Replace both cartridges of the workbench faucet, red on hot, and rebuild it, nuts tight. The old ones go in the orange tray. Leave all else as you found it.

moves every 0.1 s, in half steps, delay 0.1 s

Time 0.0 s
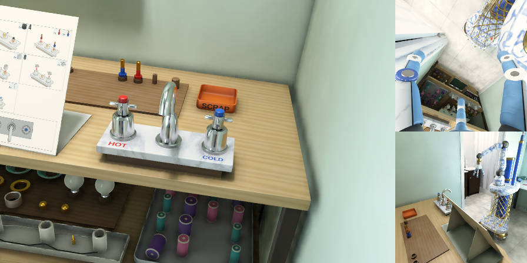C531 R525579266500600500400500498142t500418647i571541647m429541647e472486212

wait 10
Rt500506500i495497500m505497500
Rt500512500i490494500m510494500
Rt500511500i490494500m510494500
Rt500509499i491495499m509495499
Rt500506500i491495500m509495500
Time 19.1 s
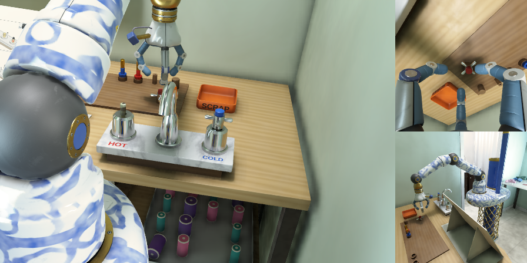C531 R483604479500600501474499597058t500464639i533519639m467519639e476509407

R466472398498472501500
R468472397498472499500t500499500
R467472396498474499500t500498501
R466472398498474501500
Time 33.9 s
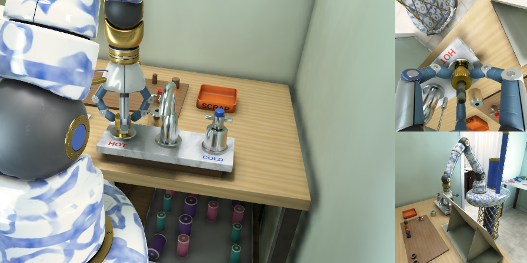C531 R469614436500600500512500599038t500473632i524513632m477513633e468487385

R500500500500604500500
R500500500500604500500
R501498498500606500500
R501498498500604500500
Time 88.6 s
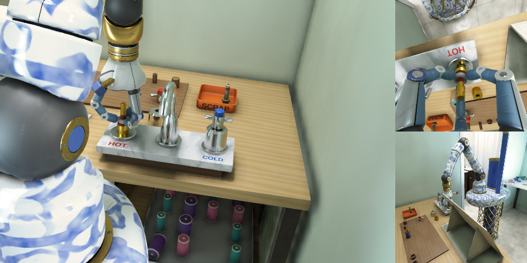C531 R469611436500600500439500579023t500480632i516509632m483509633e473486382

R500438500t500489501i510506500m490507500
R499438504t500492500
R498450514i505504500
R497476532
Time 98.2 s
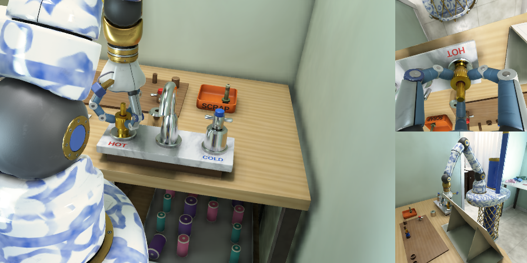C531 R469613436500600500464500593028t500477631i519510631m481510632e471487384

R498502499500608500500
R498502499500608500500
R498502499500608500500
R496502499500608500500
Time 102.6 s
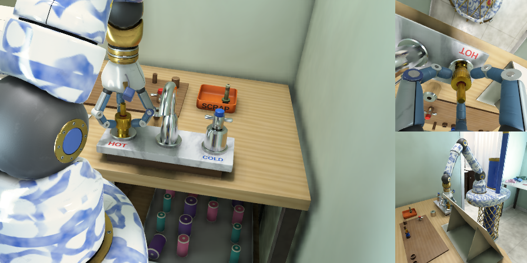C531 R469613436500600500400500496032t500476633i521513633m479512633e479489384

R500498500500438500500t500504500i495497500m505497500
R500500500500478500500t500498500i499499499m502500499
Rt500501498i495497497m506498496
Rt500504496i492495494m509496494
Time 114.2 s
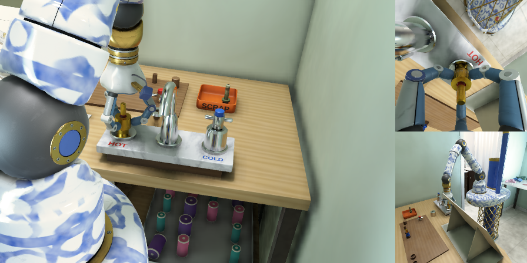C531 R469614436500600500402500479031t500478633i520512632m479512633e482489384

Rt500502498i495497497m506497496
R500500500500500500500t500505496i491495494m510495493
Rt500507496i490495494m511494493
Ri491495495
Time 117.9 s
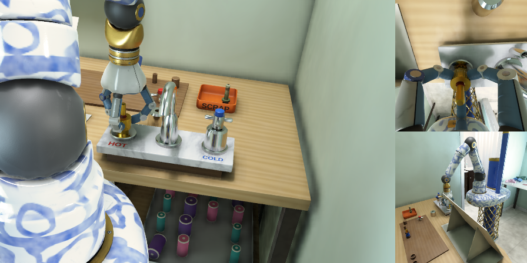C531 R470614436500600500578500437028t500478632i518510631m481512632e450489387

Rt500507497i490499495m507489494
Rt500513493i482494489m515485487
Rt500520487i475489479m523481477
hold
Rm523480477
R500498500500514500500
R498498499500530500500i475489479
R498500499500540500500
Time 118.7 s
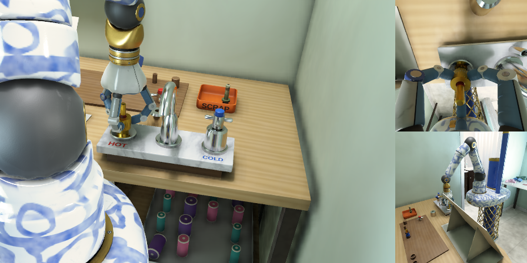C531 R469614436499600500569500427028t500478632i519510631m481512632e450489387

R498500499500544500500
R500500500500546500500
R500500500500546500500
R500500500498546499500
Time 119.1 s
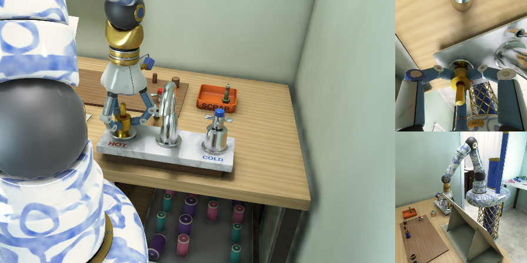C531 R469614436499600500543501410028t500477632i521508631m483514632e447489387

R500500500498544499500t500520486i472491479m521478477
R499500502500534500500
Ri471494479m519474476
hold
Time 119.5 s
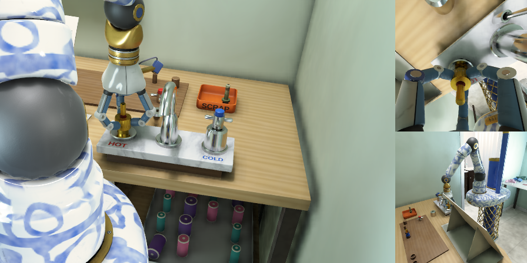C531 R469614436500600500527500404029t500478632i521506631m484516632e445490388

Ri470496479m519473475
hold
Ri470497480m518472475
Rt500519487i472495481m519474476
Rt500509495i488496494m510487491
Rt500499500i499500500m501500500
Ri501501500m499500500
Rt500498500i501501500m498501500
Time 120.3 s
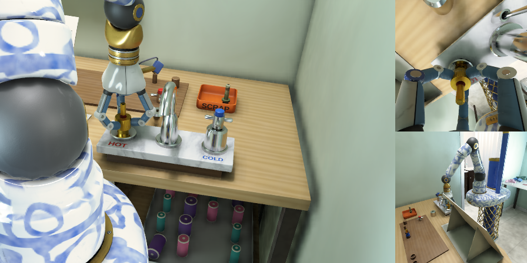C531 R469614436500600500526500403031t500476632i522506631m484517632e445490388

R500500500t500497500i502502500m497500500
Rt500496500i503503500m496501500
R500500500500472500500t500494500i506507501m491501500
R500500500500432500500t500495500i504507501m492499500
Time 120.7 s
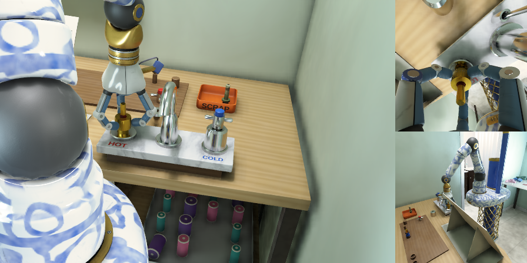C531 R469614436500600500533500406039t500472632i525509631m479518632e446490388

R502498499500410500500i502506501
R502498499500406500500
R500500500502404501500m499499500
R499500502502404501500i500501500
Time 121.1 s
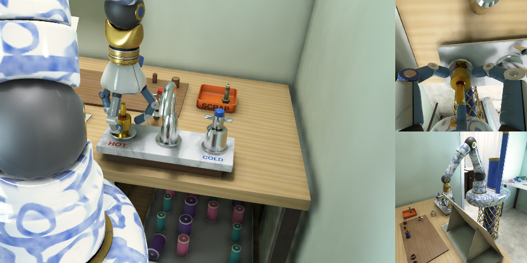C531 R469614436500600500586500448046t500469632i527515632m474516632e451488387

R500500500500404500500
R500500500500404500500
R500498500502404501500
R500498500502406501500t500499502i501501502m498501502
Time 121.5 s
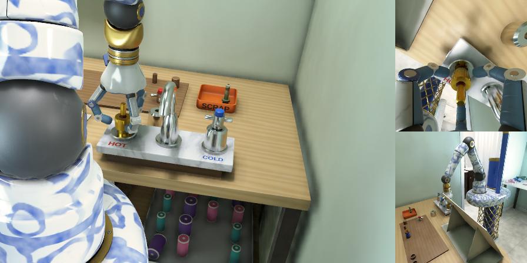C531 R469614436500600500596500526046t500469632i527515632m473516632e457487386

R501490498500434500500t500495505i506504507m494503507
R500478500500472500500t500494507m494503507
R500458500500494500500t500495505
R502438501
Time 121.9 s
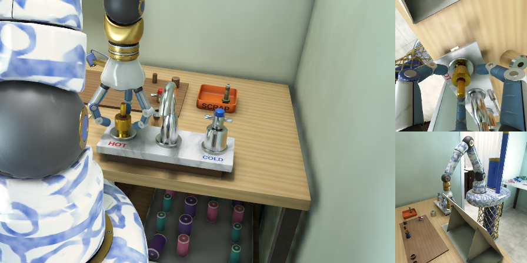C531 R469607436500600500588500547060t500463639i533519639m467519639e459485383

R501434502
R500442506
R501458511500492500500
R502474515500480500500
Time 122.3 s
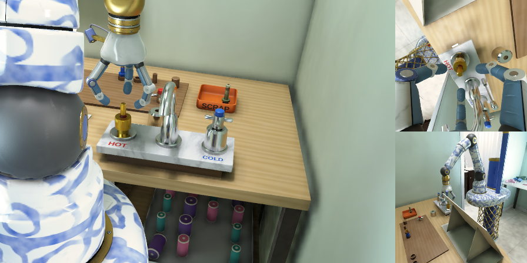C531 R470597437500600501587500548060t500462640i533519639m467519639e459481375

R502486521498462499500
R502492530500444500500
R502498536500434500500
R502502540500432500500
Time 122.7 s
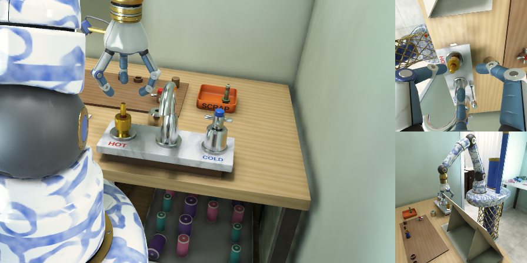C531 R470595444500600500558500581060t500462640i533519639m467519639e461483379

R504504541500434500500
R504504543502434501500
R504506541502434501500
R506508537502434501500
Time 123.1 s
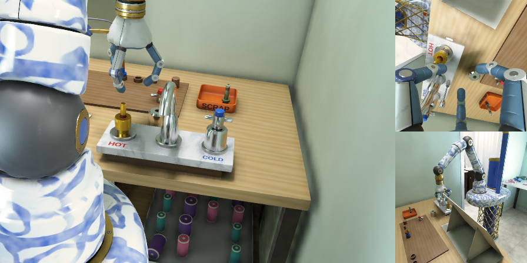C531 R471596452500600500519501598060t500462640i533519639m467519639e464487385

R509508534502436499500
R510510528501440498500
R513514525500446500500
R519516527502450501500
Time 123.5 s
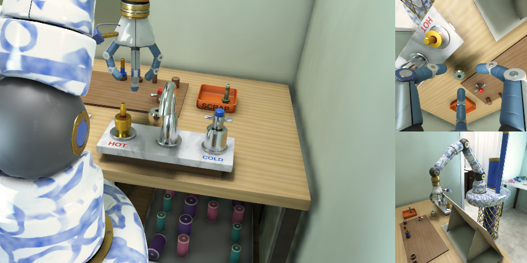C531 R473598458500600499474501596060t500462640i533519639m467519639e468491391

R527522527502446501500
R534530525500440500500
R539536522501438498500
R537536517502440499500
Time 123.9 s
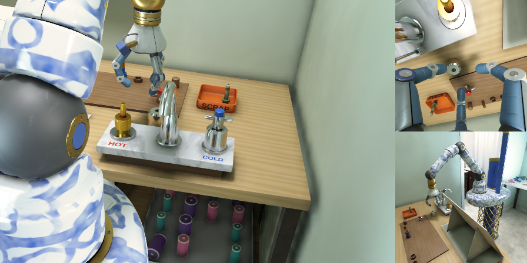C531 R481606464500600500431500573060t500462640i533519639m467519639e474497396

R529532513502450501500
R522526509500462500500
R515528505500476500500
R510532503
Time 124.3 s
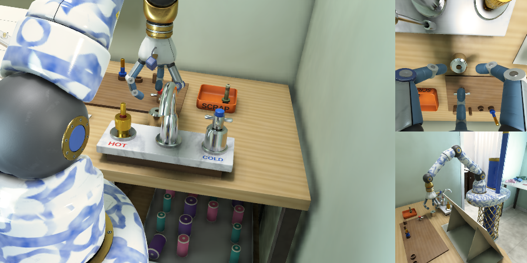C531 R485611466500600499416500554060t500462640i533519639m467519639e480502400

R506530502
R504522501
R500510500
hold
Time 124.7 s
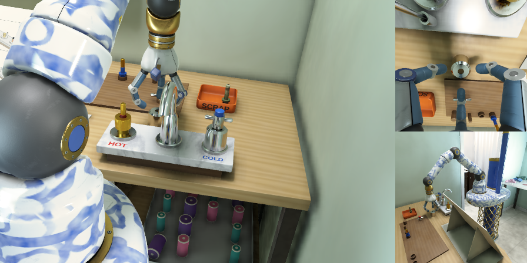C531 R486616466500600500416500554060t500462640i533519639m467519639e481504402

hold
R500512500
R501526498
R502538499
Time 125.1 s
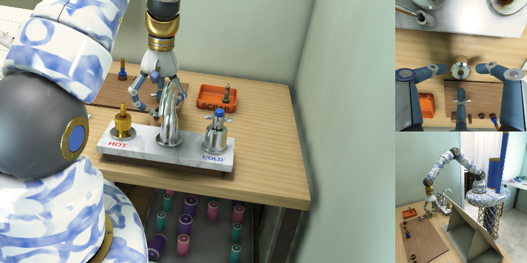C531 R486619466500600500416500554060t500462640i533519639m467519639e481505403

R502544501t500502498i497498497m503498497
R500538500t500505494i495497494m505497494
R500524500i495497494
Ri496498496m504498496
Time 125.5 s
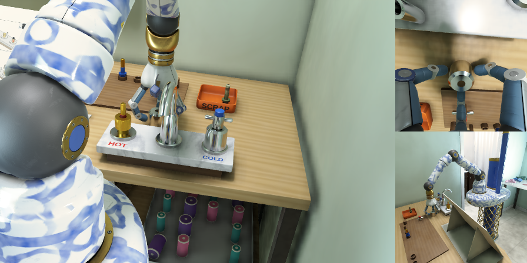C531 R486627466500600499416500554050t500467635i529516634m472516634e481509406

R500502500i496498498m504498498
Rt500501499i496498500
Rt500502499i496497500m505497500
Rt500503499i501500500m500499500
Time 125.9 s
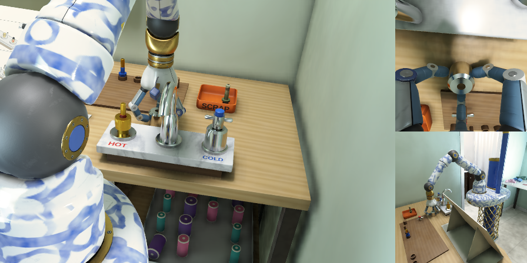C531 R486627466500600500416500554043t500468633i525514633m475514633e481510406

Rt500504500i501501500
Rt500499501i499500500m501500500
Rt500501499i494497497m506497497
Rt500504498i489494495m511494495
Rt500508496i487493493m513493493
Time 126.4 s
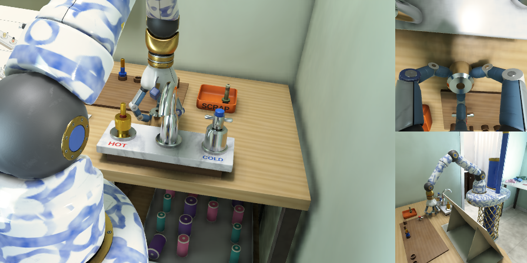C531 R486627466500600500416500554041t500469633i524513632m476513632e481510406

R500498500i489494494m511494494
R500488500t500507497
R500472500t500506498i491496496m509496496
R499446498i490495495m510495495
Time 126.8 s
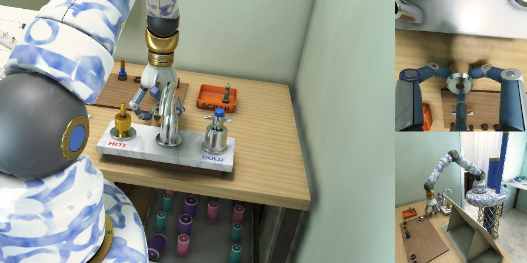C531 R486624466500600500416500554040t500470633i524513632m477512632e481508405

R499424496t500507498i489495495m511495495
R495410490500502500500t500507497
R487408479500504500500
R477414460500512500500
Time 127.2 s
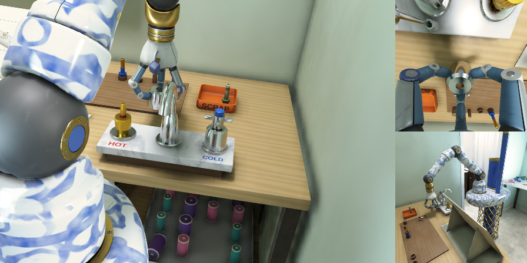C531 R485606464500600500416500555040t500470633i524513632m477513632e479498396

R469422443500518500500
R462440430498522499500
R457458427498526499500
R459474427498526501500
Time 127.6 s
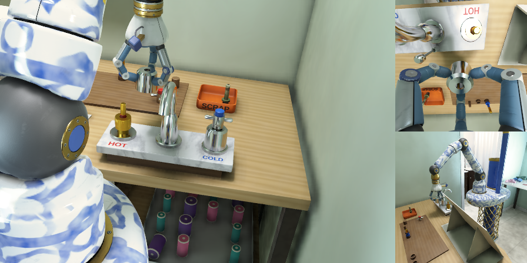C531 R476592448501600501428500569040t500470633i524513632m477513632e472486382

R462486432498522501500
R469496445498520501500
R475506457498516501500
R483526472500510500500
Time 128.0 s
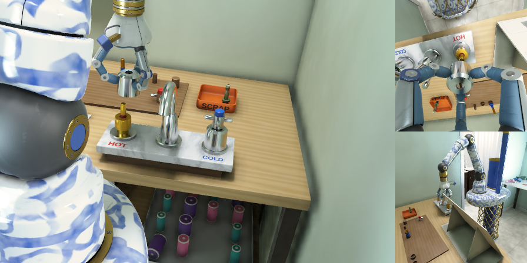C531 R470592437500600501438500579040t500470633i524513632m477513632e467480372

R493542483
R498546493
R499542498
R500530500
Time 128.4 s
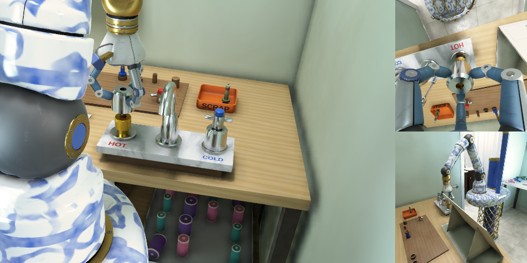C531 R469602436500600500439500579040t500470633i524513632m477513632e468482376

R500518500
R500508500
hold
hold
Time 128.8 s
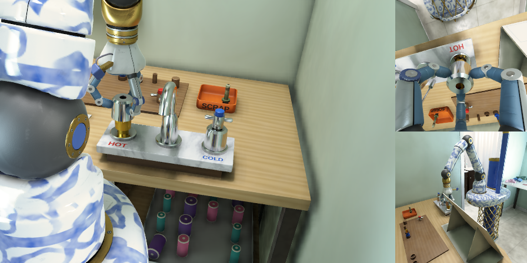C531 R469604436500600501439500579040t500470633i524513632m477513632e468483378

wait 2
R501498502
R501502502
R500506500
R500510500
R500510500
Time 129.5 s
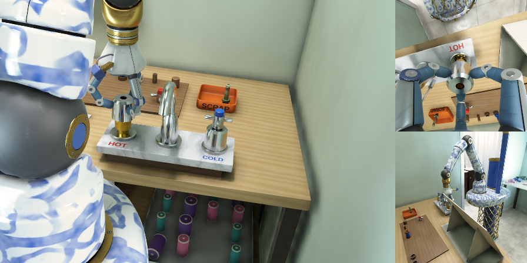C531 R469605436500600501439500579040t500470633i524513632m477513632e468484379

R500510500
R500510500i490494495m511495494
R500512500
R500512500
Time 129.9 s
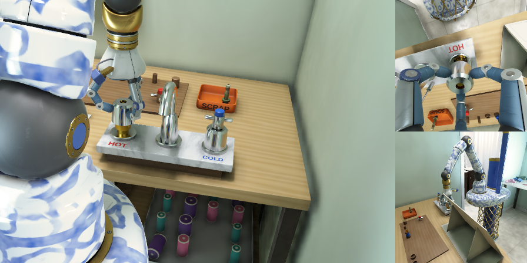C531 R469608436500600501439500579040t500470633i524513632m477513632e469485381

R500510500
R501510498
R501510498
R500510500
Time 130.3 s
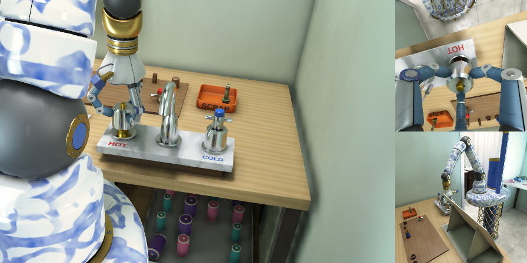C531 R469610436500600501439500579040t500470633i524513632m477513632e469486382

R500510500
R500510500
R500510500
R500510500
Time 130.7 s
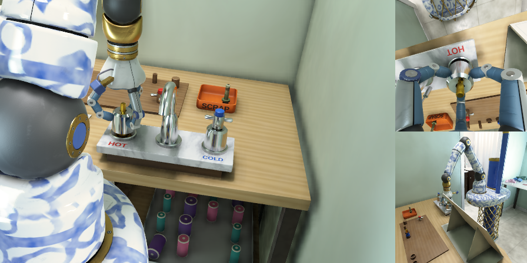C531 R469612436500600500439500579040t500470633i524513632m477513632e469487384

R500512500
R500510500
R500506500
R500498500
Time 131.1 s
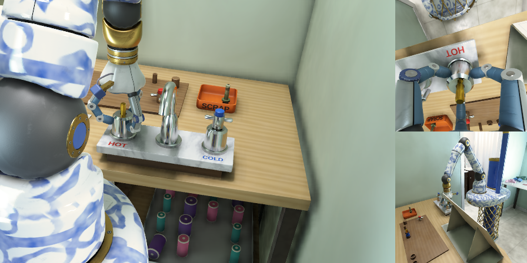C531 R469614436500600500438500579040t500470632i524513632m477513632e469487385

hold
R500500500
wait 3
Rt500504499i495497498m505497498
Rt500500499i499500500m501500500
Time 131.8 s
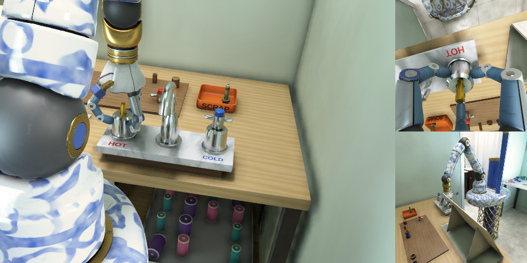C531 R469614436500600500439500579040t500470632i524513632m477513632e469487385

Rt500499501i501500500m499500500
R500498500i501501500m499501500
R500488500t500498504i502501500m498501500
R500472500t500497505i502501500
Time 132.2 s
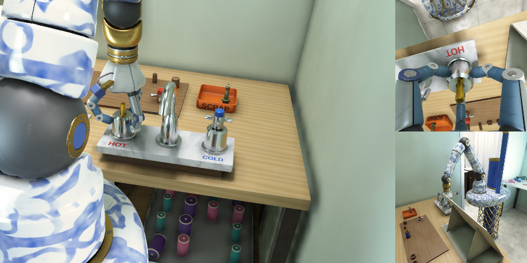C531 R469613436500600500439500579044t500468634i526514633m475514633e469487384

R500450500t500492508i507505507m492505507
R502432501t500495505
R503432505t500499500
R506446516t500504497i497499496m502499496
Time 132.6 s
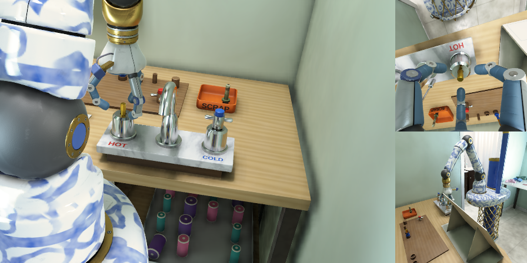C531 R469599437500600501439499579059t500463640i533519639m468518639e468482376

R511470539498508501500t500508492i496498494m504498494
R520490558498518501500i496498494m504498494
R526508581500524500500t500503496i500500501m500501500
R530520595502526501500t500499500i497498500m503499500
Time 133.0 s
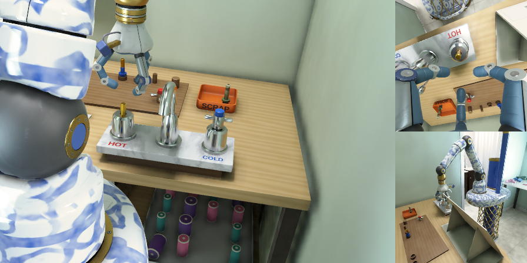C531 R474597451500600500450500586049t500470633i529517634m471517634e470486383

R534526602502528501500t500496502i498499499m502499499
R535526605502528501500t500501499
R533524604502528499500t500501500i498499498m503498498
R532524602502526499500t500502499i500500499m500499500
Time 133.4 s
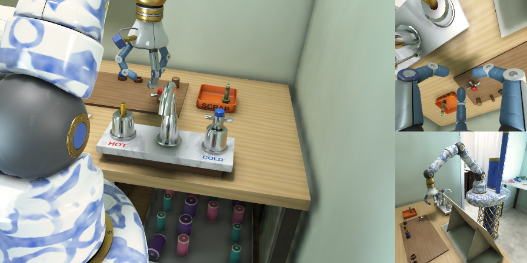C531 R481603473500600499469501595044t500469634i526515632m475515632e473500400

R533524600502526499500i497498499m503498499
R532526595502526499500t500504498i493496497m507496497
R528528581502524501500t500507497i489494495m511494495
R522530565502520501500t500501500i501501501m498501501
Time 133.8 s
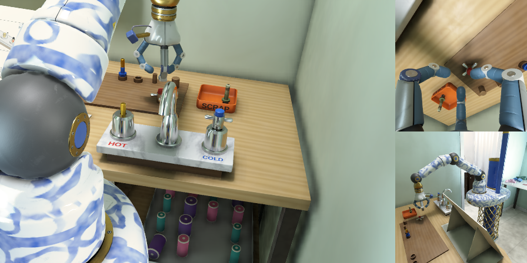C531 R487607490500600499484501599033t500473632i520512630m481511630e475520414

R515536542502512499500t500497501i506503503m494504503
R507540525t500496501
R503530511m496502501
R503520503
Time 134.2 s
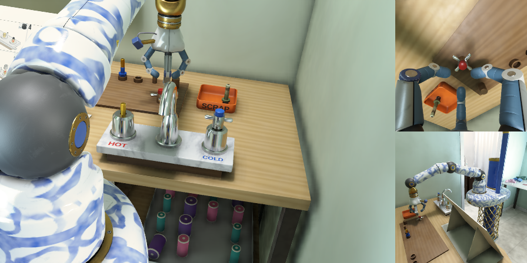C531 R489615497500600500490500599043t500470632i525514632m475515632e475532419

Ri501501500
hold
hold
R499508502500492500500
